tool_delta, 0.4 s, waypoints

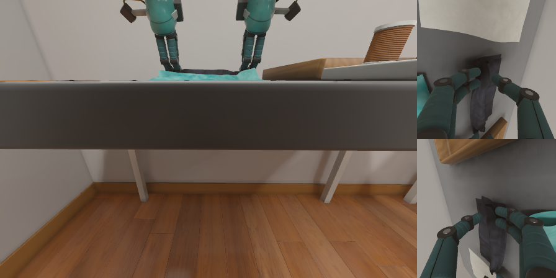R 107 -49 454, 1 75 66, -1 66 -75, 21, tips 0 -15 145, 12 23 146, -12 23 146. L -95 -46 449, 1 74 67, 0 -67 74, 19, tips 0 18 145, 12 -18 146, -12 -18 146. Base. Head 0 23. Camera 1, 0 39 92, 100 0 0

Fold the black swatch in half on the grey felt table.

R499500500500500500519t500486500i500504500m500504500 L500500500500500500521t500511500i500490500m500490500 B500500500
